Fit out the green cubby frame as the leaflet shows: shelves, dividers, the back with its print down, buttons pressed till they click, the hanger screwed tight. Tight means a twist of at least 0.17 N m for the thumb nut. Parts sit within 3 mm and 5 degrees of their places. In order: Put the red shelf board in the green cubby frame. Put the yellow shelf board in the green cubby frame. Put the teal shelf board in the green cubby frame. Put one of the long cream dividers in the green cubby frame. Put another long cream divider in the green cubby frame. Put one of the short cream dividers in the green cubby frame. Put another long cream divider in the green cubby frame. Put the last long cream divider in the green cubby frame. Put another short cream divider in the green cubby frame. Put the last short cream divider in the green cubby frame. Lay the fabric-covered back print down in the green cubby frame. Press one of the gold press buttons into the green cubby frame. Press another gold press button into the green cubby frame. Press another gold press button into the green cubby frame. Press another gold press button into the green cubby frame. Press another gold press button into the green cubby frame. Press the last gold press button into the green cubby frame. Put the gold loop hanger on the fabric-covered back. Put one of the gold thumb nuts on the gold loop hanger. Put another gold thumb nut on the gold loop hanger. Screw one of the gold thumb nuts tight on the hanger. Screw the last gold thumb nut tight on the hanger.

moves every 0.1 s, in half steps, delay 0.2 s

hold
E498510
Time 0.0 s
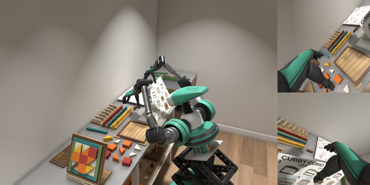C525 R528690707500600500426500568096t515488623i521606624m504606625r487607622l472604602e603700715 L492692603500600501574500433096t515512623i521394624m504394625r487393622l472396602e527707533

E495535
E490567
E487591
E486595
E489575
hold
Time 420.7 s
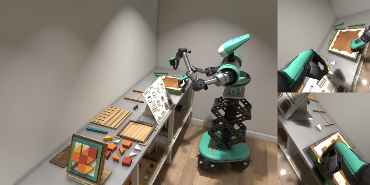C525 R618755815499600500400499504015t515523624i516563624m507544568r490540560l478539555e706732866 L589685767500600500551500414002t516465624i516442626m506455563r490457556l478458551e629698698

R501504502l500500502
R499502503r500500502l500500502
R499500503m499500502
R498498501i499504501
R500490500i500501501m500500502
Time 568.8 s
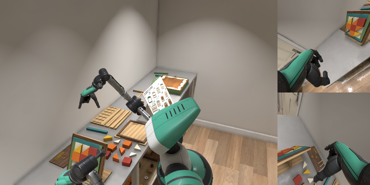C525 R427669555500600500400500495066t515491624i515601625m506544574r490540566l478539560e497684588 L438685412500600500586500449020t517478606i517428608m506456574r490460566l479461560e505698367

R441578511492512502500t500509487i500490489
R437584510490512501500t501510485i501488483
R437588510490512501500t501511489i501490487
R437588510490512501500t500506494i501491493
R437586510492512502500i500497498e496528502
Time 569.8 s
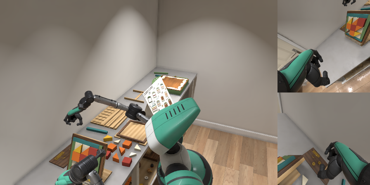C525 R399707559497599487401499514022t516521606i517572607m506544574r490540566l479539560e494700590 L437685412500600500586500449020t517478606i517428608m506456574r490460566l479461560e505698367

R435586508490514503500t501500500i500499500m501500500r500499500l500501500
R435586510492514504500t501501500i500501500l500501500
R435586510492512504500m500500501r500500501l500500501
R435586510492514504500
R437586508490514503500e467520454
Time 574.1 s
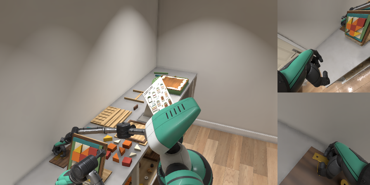C525 R365772564488595473408500538011t518527606i518563608m506544574r490540566l478539560e478721567 L438685412500600500586500449020t517478606i517428608m506456574r490460566l479461560e505698367

Rt500502499i501498498m500500499r500500499l500500499
Rt500504499i501496498m500500497r500500497l501500497
hold
Rm500500497r500500497l501500497
Ri500495498m500500497r500500497
Rm500500497r500500497l500500498
Rm500500497r500500497l500500498
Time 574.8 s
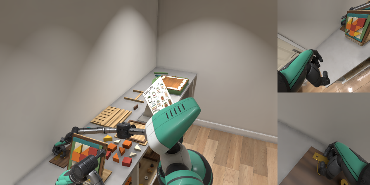C525 R365772564488595473408499538010t518529607i518563608m506544571r490540563l479539557e478721567 L438685412500600500586500449020t517478606i517428608m506456574r490460566l479461560e505698367

hold
Rm500500497r500501498l500501498
R500500500
hold
Rm500501499r500501499l500501499
R500494500t500502498
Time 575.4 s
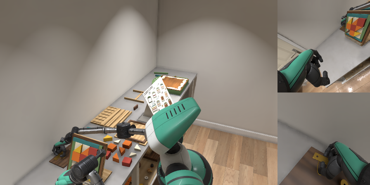C525 R365771564488595473408499538010t518529607i518563608m506544566r490540559l478540553e478721567 L438685412500600500586500449020t517478606i517428608m506456574r490460566l479461560e505698367

R500486500i501496498r500502499
R500472500t499501498m500500501r500501501l501500501
R502460502m500499502
R508440502m500499503r500499502l500499502
R516422503500498500500t500501499
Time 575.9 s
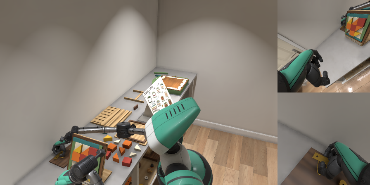C525 R365769564488596473408500538010t518529607i518563608m506545565r490542558l478541553e478720567 L437685412500600500586500449020t517478606i517428608m506456574r490460566l479461560e505698367

R528406506504486500500
R538402508508474500500
R544398509508470500500
R548398509508470498500t500502499e524466535
R548396509508470498500m500501499r499501499l501500499e522462529
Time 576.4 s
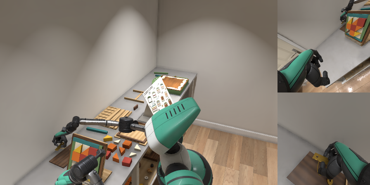C525 R370749565490596475405498530010t518528606i518563608m506544568r490541560l478540554e482714576 L437685412500600500586500449020t517478606i517428608m506456574r490460566l479461560e505698367

R547398511508470500500t500503498i501495498m500501498e519462525
R547398511508472500500r500501498l500501498e515464519
R548398509508472500500m500500498e511462513
R548400503508470500500
R552406497508470500500
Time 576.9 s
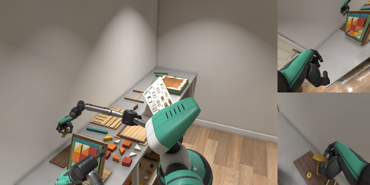C525 R382724568495598480400496506010t518529607i518563608m506545566r490542559l478541553e488706584 L437685412500600500586500449020t517478606i517428608m506456574r490460566l479461560e505698367

R559422477508470498500
R562436460508472498500
R568450440508470500500
R572458428508470500500
R577462422508470498500
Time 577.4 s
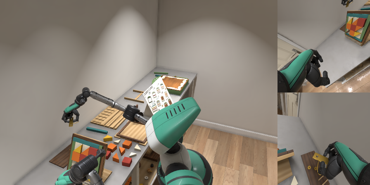C525 R395703565498599487402496481010t518529607i518563608m506544565r490542558l478541552e491699586 L437685412500600500586500449020t517478606i517428608m506456574r490460566l479461560e505698367

R577464422508470498500e512488509
R575464422508470500500
R575464422508470500500
R572464426506470498500
R566468432506472498500
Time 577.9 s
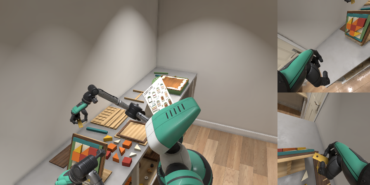C525 R414693547499600495410497456010t518529607i518563608m506544565r490542558l478541552e495697590 L437685412500600500586500449020t517478606i517428608m506456574r490460566l479461560e505698367

R549476447506480498500
R532484464504486498500
R515492483
Rt499501499i500496498
Rt499500499m500500501r500500501l501499501
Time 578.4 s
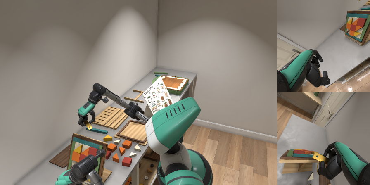C525 R429686532500600501421500439010t518529607i518563608m506544565r490542558l478541552e493695588 L438685412500600500586500449020t517478606i517428608m506456574r490460566l479461560e505698367

Rm500500502r500499502
Rl501499502
R502494498m500500502 L502494500
R504482500500500502500e498494496 L504482500e496494508
R506466500e497484490 L506466500500500502500e495482512
